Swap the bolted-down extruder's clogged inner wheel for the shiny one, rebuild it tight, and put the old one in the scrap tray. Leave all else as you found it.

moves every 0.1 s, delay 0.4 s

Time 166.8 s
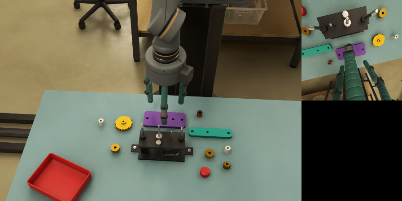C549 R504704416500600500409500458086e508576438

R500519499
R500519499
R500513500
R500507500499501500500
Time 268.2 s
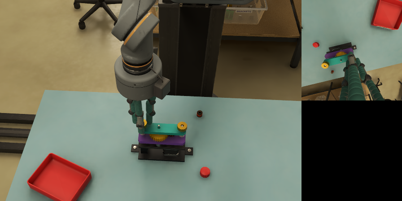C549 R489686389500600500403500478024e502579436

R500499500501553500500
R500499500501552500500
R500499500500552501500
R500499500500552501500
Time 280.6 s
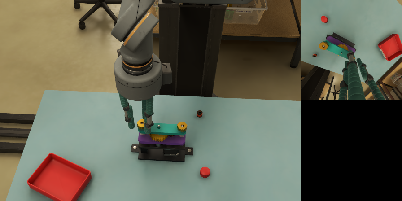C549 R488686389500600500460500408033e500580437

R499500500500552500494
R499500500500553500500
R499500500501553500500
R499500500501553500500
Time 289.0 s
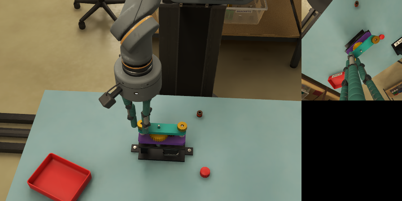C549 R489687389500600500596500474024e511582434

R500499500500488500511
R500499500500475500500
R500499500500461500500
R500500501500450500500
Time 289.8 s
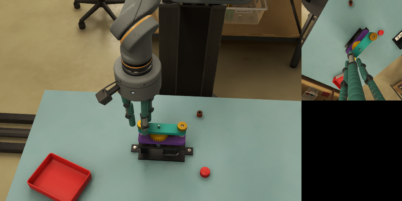C549 R488686389500600500599500488035e510582434

R500500500500444500500
R500500500500445500500
R500500500500445499500
R500500500500444499500
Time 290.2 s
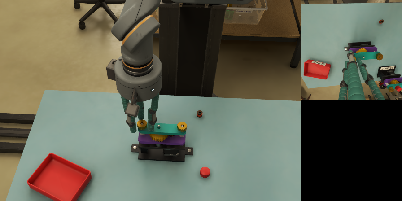C549 R488686389500600500568500573035e508581434

R500500500500444499500
R500500500500445499500
R500500500500445500500
R500500500500445500500
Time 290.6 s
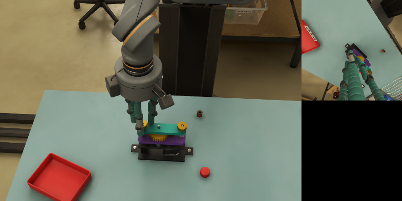C549 R488687389500600500502500600035e506580434

R500500500500445499500
R500500500500445499500
R500500500500444499500
R500500500500445500500
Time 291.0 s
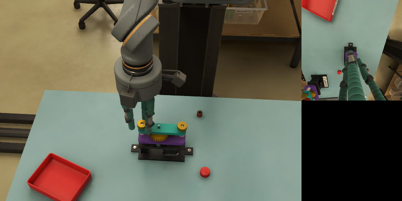C549 R488687389499600500420499560035e504580435

R500500500500445500500
R500500500500444499500
R500500500500445499500
R500500500500445500500
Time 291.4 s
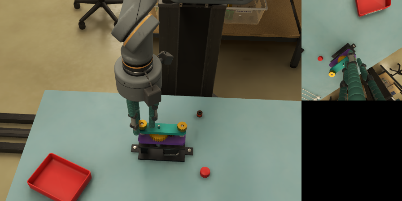C549 R488687389500600500400500491035e502580436

R500500500500444500500
R500500500500445499500
R500500500500445499500
R500500500500448500500
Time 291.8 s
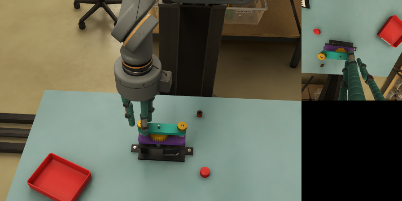C549 R488687389500600500448500415035e500580437

R500500500500467500500
R500500500500488500500
hold
hold
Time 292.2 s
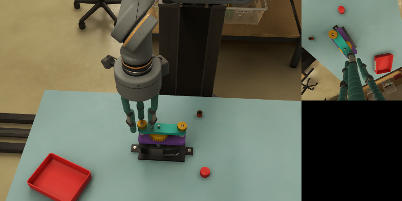C549 R488687389500600500527500404035e499581437

R500500500500502500479
R500500500500507500500
R500500500500525500500
R500500500500543500500
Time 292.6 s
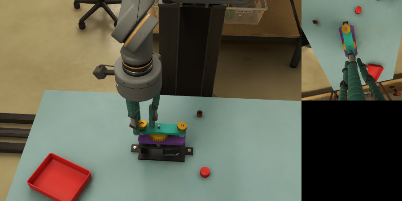C549 R488687389500600500546500411035e499581437

R499500500500551501500
R499500500500551501500
R499500500500552500500
R499500500500553500500
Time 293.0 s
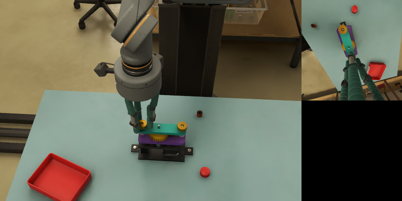C549 R489687389500600500521500402025e499580437

R499499500500552500500
R499499500500552500500
R499499500500552500500
R499499500500553501500
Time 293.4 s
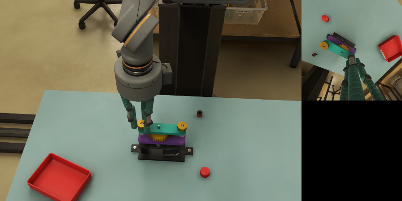C549 R489687389500600500447500415024e501580436

R499499500501553501500
R499499500501552500500
R499499500500551500500
R499499500500551501500e501500500
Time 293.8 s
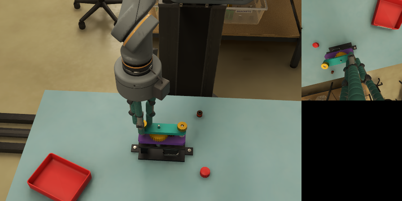C549 R489687389500600499403500478023e502579436

R499499500500552501500
R499499500500552501500
R499499500500552501500
R499499500500551501500
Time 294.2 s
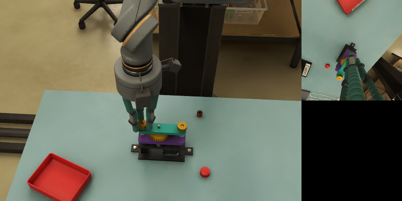C549 R489687389500600500415500553024e503580435

R499499500500552501500
R499499500501552501500
R499499500501553501500
R499499500500551501500
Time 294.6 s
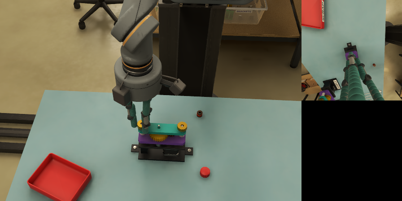C549 R489687389500600500477500597023e505580435

R499499500500545501500
R499499500500537501500
R499499500500529501500
R499499500500523501500
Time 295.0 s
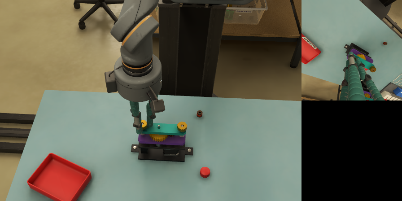C549 R489687389500600500552500585023e507580434

R499499500500514500500
hold
hold
R500499500500501500510
